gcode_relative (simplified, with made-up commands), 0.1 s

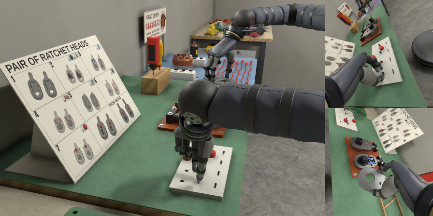R 487 -165 107, 1 0 -100, 69 72 1, 58, tips 12 13 125, 23 85 126, 6 87 126, -10 43 57, -22 42 51. L 459 378 46, 0 0 -100, -25 97 0, 14, tips 15 -32 125, 23 -62 126, 6 -62 125, -10 -40 66, -21 -39 60. Base. Camera 366 967 422, 27 -89 -37, -96 -29 0

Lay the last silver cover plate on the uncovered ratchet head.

T1 G91 G1 X1.7 Y10.6 Z-0.3 A0.0 B0.0 C3.9 S43.3
T2 G91 G1 X0.0 Y0.0 Z0.0 A0.0 B0.0 C0.0 S13.9
